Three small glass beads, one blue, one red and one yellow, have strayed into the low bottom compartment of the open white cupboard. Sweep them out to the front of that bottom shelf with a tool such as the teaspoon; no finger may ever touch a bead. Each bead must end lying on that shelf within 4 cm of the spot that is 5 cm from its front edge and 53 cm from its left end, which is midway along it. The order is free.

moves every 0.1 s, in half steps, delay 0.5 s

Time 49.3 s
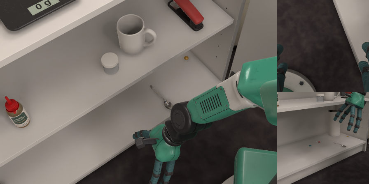C559 R496747343460591495474493596126t518426647i518574647m482574647r482426647e564629331

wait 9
R499500503t500501500i500499500m500499500r500501500
R498506513504508500500t500512500i500488500m500488500r500512500
R497514527509516500500
R496522541513524502500t500510499i500490499m500490499r500510499
R498528554515530503500t500506499i500490499m500490499r500510499
R498532558516530505500t500506500i500489500m500489500r500511500
R497532557515528506500t500506500i500488500m500488500r500512500
R498536558515528510500t500506500i500488498m500488498r500512498
R503542563513530515500t500507500i500488494m500488494r500512494
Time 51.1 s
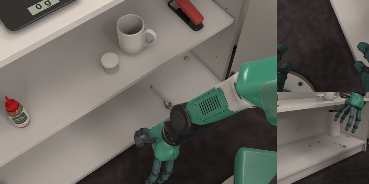C559 R495749347459591502481489598109t518437647i518562647m482562647r482438647e562630332

R504548569513532518500t500508500i500487488m500487488r500513488
R507552574512532521500t500509499i500487486m500487486r500513486
R511556576510530522500t500509495i500489490m500489490r500511490
R514556577509530525500t500509491i500497495m500497495r500503495
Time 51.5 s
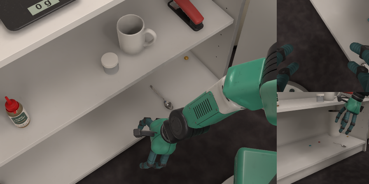C559 R494755359459589520501479598088t518445646i518549647m482549647r482451647e555634335

R514554575508528526500t500510488i500498499m500498499r500502499
R516556574509528527500t500511489i500497500m500497500r500503500
R519556574507526528500t500510493
R520558576507526528500t500503500i500492497m500492497r500508497
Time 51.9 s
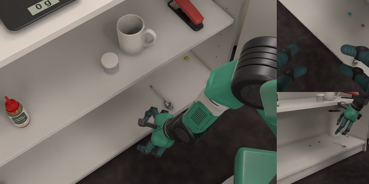C559 R495764374454581536526473593060t518455646i518532633m482532633r482468633e544643344

R521556573507526528500t500497501i500499500m500499500r500501500
R522556572508526530500t500502499
R524556571508524530500
R525556569508522530500
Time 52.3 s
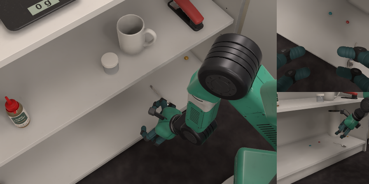C559 R498775389449570550548475584042t518469632i518528631m482528631r482472631e533658358

R526556566508522530500
R525550561507522528500
R522542552507518524500
R517532539504512519500
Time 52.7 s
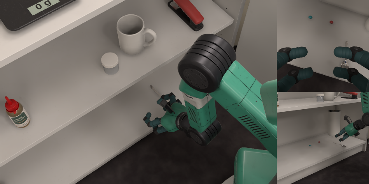C559 R503787405446557562567484573037t518472632i518525630m482525630r482475630e528678374

R511520524502508512500
R503508510
hold
hold
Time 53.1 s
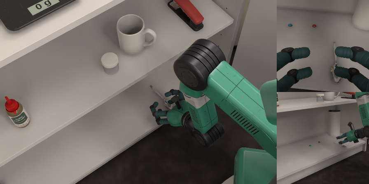C559 R508797418446543573579495561036t518474631i518526631m482526631r482474631e529698386

hold
R502520508498500497500
R503538517494500494500
R504544519494500494500
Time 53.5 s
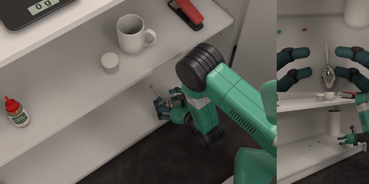C559 R510800423447537576582500557036t518474631i518526631m482526631r482474631e530703388

R502538512495498496500
R501534506
R502526503
R500514500
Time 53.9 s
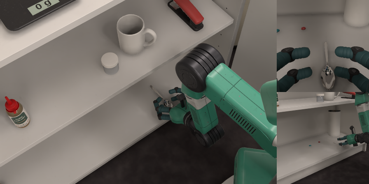C559 R510804424448540575582500557036t518474631i518526631m482526631r482474631e531705389

hold
hold
R503502498
R503500498
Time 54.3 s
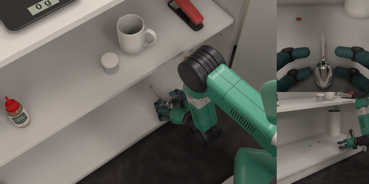C559 R510811426448542574581499558036t518474631i518526631m482526631r482474630e532710391

R503498498
hold
hold
hold
Rt500505500i500495500m500495500r500505500
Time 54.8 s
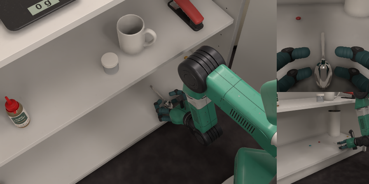C559 R511811426448542574582499558036t518474631i518526631m482526631r482474631e533710392

hold
Ri500495500m500495500r500505500
Rt500502500i500495500m500495500r500505500
Rt500502500
Rt500502500i500498500m500500499r500500499
Rt500499499i500499499m500497498r500503498
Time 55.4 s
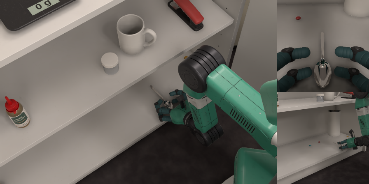C559 R511810426448542574581499558031t518477631i518524631m482524631r482476631e533710392

Rt500500499i500496498m500494497r500506497
hold
hold
hold
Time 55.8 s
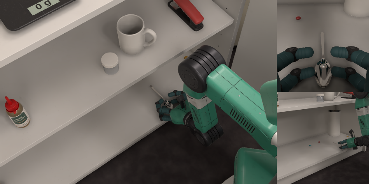C559 R511810426448542574581499558022t518480631i518518631m482521631r482479631e533710392

hold
hold
hold
R500484500505500504500
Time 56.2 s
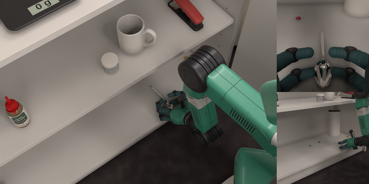C559 R511810426448542574581499558019t518480630i518515629m482520630r482480630e533710392

R499470498508500507500
R491466500511496508500
R477474504508490507500t500502500i500498500m500494499r500506499
R452484509505480504500i500499500
R431492512501472502500t500501501i500504502m500503502r500497502
R416498513501466502500
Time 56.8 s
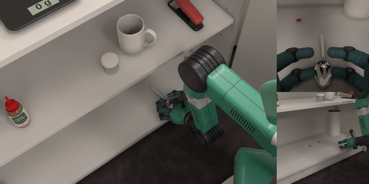C559 R511807426447539575581500558018t518480630i518514629m482519630r482481630e532709391

R409500514500462500500
R409500514500462500500
R410498516500462500500
R416500513500464500500
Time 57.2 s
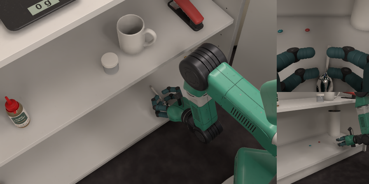C559 R502803427437534569574499567016t518482630i518514629m482514629r482486629e534707392

R424498511500466500500
R440500508499474498500
R458500507499480498500
R479500503
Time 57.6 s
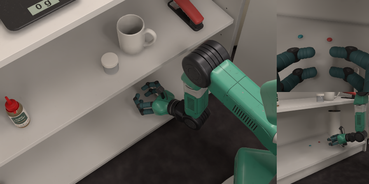C559 R483803430421534551554499584020t518481631i518518631m482518630r482482630e536707394

hold
hold
hold
R517500497500508500500t500492500i500508500m500508500r500492500
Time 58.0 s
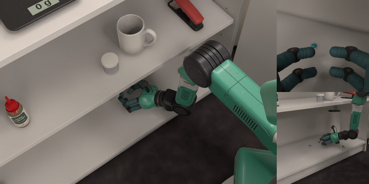C559 R469803431413534535537499593020t518481631i518518631m482518630r482482630e536708395

R537498493500516500500
R556498489497524499500t500494500
R568498487497530499500
R575500483499534498500
R577498482499534498500
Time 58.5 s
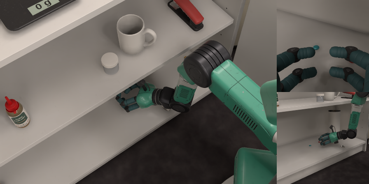C559 R470803431413534535537499593023t518480631i518519631m482519631r482481631e536708395

R580498483499536498500
R581498484499536498500
R576500485501534497500
R567498485501530497500
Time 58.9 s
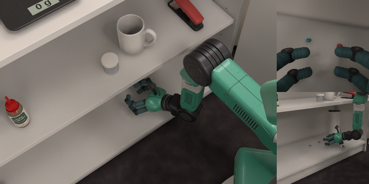C559 R483803429422535551555500584036t518474631i518526631m482526630r482474630e535705393

R552500487499524498500
R539498492500518500500
R520500495500510500500
hold
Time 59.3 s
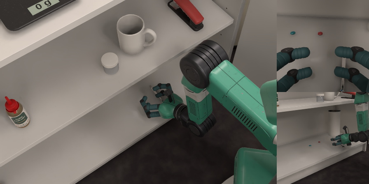C559 R500802426437537568573500568036t518474631i518526631m482526630r482474630e533704391

hold
hold
R499512503497506499500
R497524504495510498500
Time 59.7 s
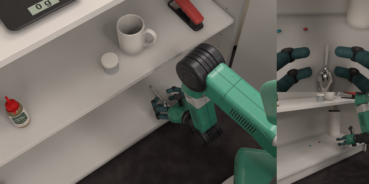C559 R508802424446537575581499558036t518474631i518526631m482526630r482474630e531705389

R497530504494512497500
R499530503495512496500
R501528502
R500522500
R500512500
